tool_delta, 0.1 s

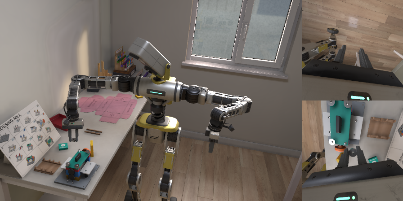R -390 900 1273, 2 98 -18, -99 0 -10, 24. L 376 843 1178, -1 100 1, -24 0 -97, 40. Base. Camera 1072, 3 44 90, 100 -6 0

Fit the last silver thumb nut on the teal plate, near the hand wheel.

R502498502500500499490 L500500500
